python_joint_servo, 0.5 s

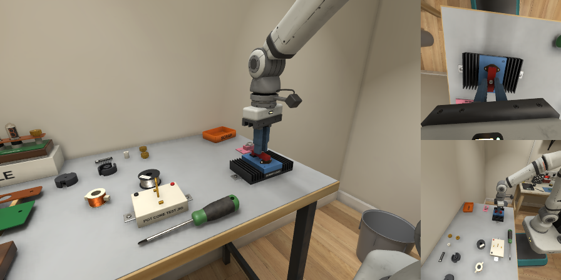R joints 12 6 122 0 52 168, 449 -80 886, 1 0 -100, 0 100 0, 15. Torso joints 341. Base. Camera 128 344 1107, 74 -57 -35, -62 -78 -3
arm.servo_j([0.205, 0.105, 2.121, 0.003, 0.908, 2.930])
arm.gripper.move(0.015)
torso.move(0.341)
base.move(0.000, 0.000, 0.000)

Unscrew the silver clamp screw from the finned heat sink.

arm.servo_j([0.206, 0.104, 2.122, 0.005, 0.908, 2.933])
arm.gripper.move(0.000)
